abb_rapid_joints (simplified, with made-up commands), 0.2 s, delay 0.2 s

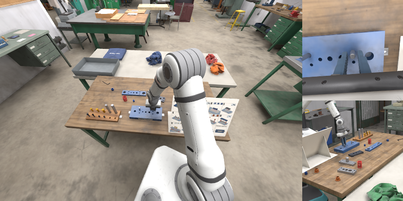R joints -47 40 114 -9 20 35, 418 364 61, 12 5 -99, 35 -94 -1, 21. Torso joints 582. Base. Camera -8 182 766, 56 26 -79, 42 -91 0
MoveAbsJ [-46.8,39.5,113.9,-8.8,19.9,34.6], v10, fine, tool0;
g_MoveTo 21.5;
Set_torso [581.8];
Set_base [0.0,0.0,0.0];

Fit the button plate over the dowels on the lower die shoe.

MoveAbsJ [-43.7,36.3,110.3,-5.4,27.0,28.0], v200, fine, tool0;
